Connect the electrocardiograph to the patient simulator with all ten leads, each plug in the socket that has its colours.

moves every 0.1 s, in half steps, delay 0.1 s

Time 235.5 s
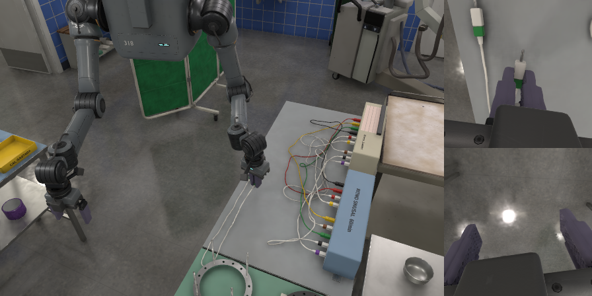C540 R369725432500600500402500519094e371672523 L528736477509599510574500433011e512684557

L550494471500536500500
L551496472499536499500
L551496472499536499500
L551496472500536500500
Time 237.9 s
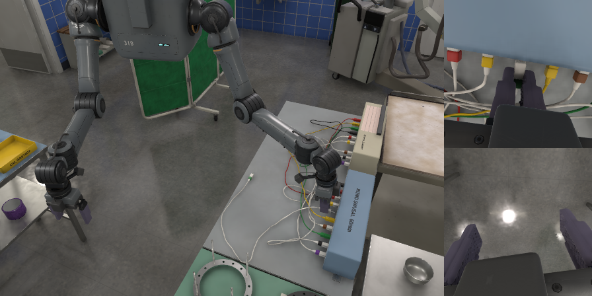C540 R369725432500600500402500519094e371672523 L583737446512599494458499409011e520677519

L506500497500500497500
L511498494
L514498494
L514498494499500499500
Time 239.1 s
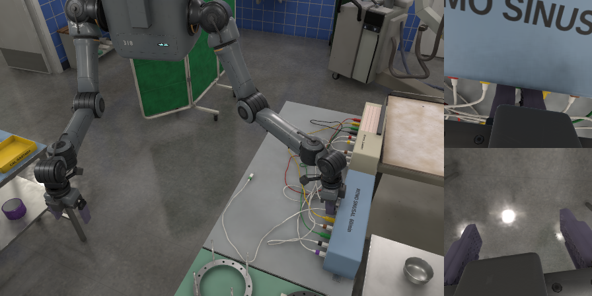C540 R368725433500600500402500519094e371672523 L588737443514599494457500410011e524675516

L510496496497498497500
L499498501499498499500
L497500503500500500500
L497500503
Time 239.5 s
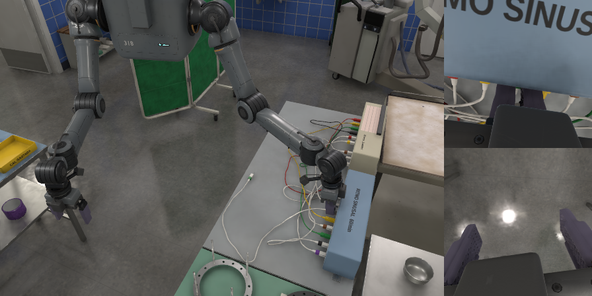C540 R369725432500600500402500519094e371672523 L588737443513599494458500409011e523675517

L497500503
hold
L497500503500500500510
L497500503500500500507
hold
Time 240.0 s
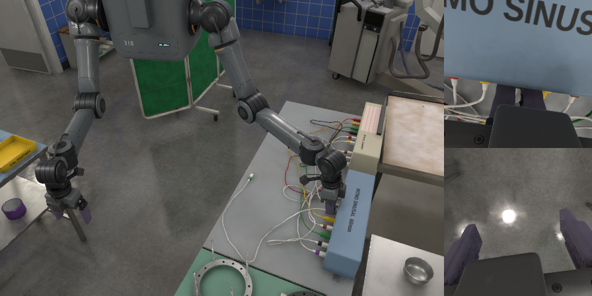C540 R369725432500600500402500519094e371672523 L588737443514599493457500410011e523675517

hold
hold
hold
L499496501
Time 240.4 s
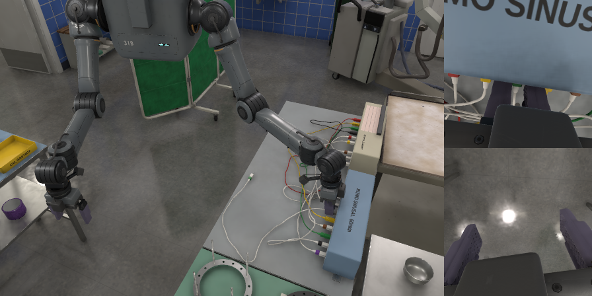C540 R369725432500600500402500519094e371672523 L587737444513599494457500410018e523676517

L494482503
L487468507500496500500
L473462518500488500500
L460468528501480501500
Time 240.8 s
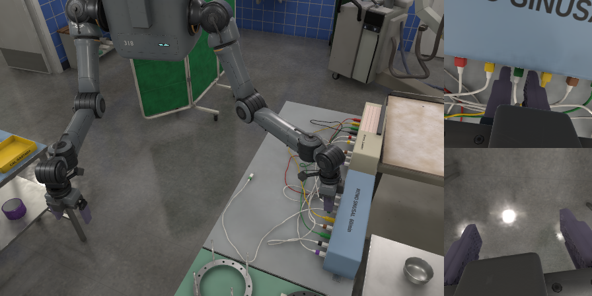C540 R369725432500600500402500519094e371672523 L585732445514599494460500408018e521677519

L452484536501472501500
L449496539500466500500
L449500542500464500500
L449500542500464500500
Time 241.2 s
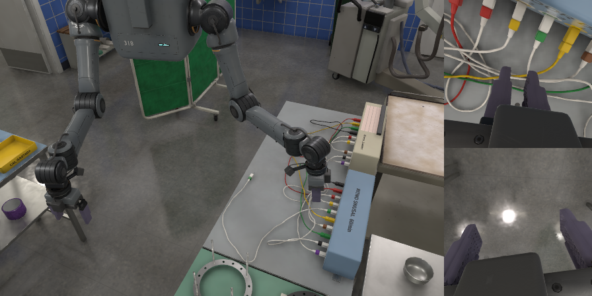C540 R369725432500600500402500519094e371672523 L573729454515599497485500401018e515682530

L449500542501466501500
L446502542501466501500
L447502541500464500500
L449502542500464500500
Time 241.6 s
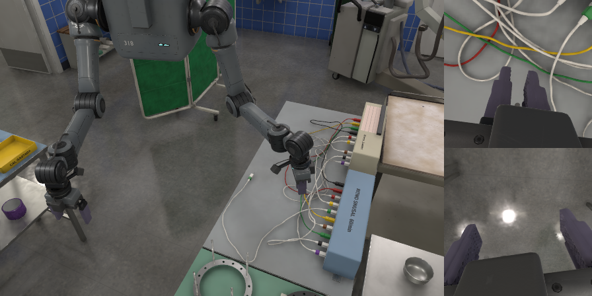C540 R369725432500600500402500519094e371672523 L561729463515599501512500401018e512684542

L449500542501464501500e491504548
L449500542501464501500
L449500542500466500500
L449500542500466500500
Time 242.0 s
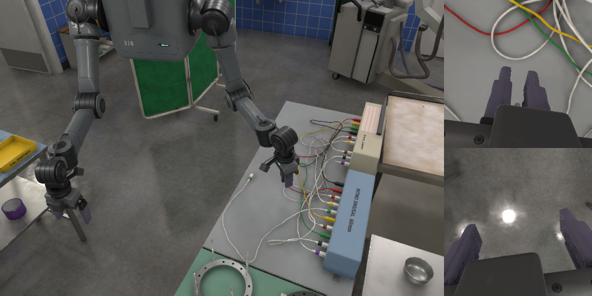C540 R369725432500600500402500519094e371672523 L550729473514599505538500407018e511685553

L449502542501464501500
L449502542500464500500
L447500541500464500500
L449500542499466501500
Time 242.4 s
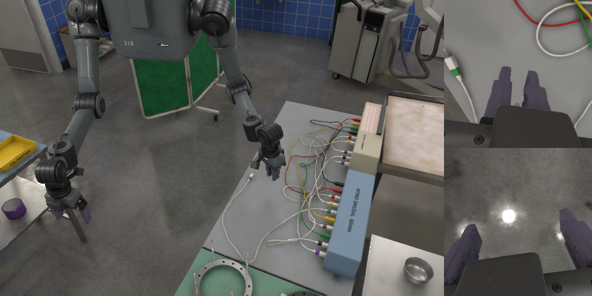C540 R369725432500600500402500519094e371672523 L538729482512599509562500421018e512683563

L449500542499466501500
L447502543501464501500
L450502541501464501500
L454500536500468500500
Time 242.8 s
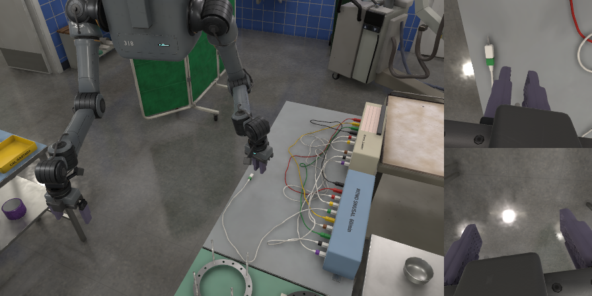C540 R369725432500600500402500519094e371672523 L528729490509599511579500438018e513681570

L463500528500476500500
L474500520501484501500
L489500508501492501500
L497500503500498500500
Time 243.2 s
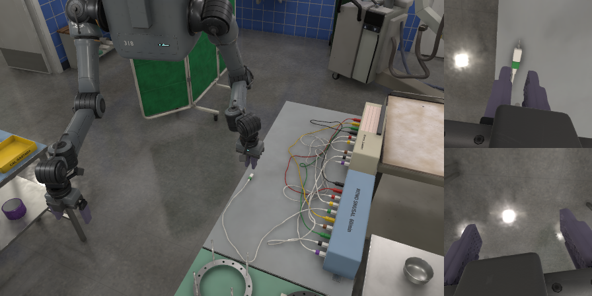C540 R369725432500600500402500519094e371672523 L521729496507599513588500452018e515678576

hold
hold
L500518497
L500538497
